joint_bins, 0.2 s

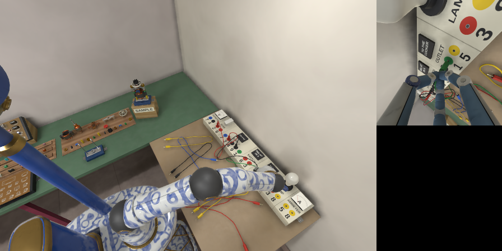R joints 21 55 8 76 -140 -42 -38, 695 -53 120, 37 44 -82, -93 22 -30, 0, tips 0 -7 146, 6 3 146, -6 6 146. Torso joints 587. Base. Camera 233 -305 1052, 24 60 -76, 88 -47 -10

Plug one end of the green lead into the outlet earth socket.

126 130 126 127 127 128 130 3 128 129 128 126 127 127 130 127 127 128 128 128 128
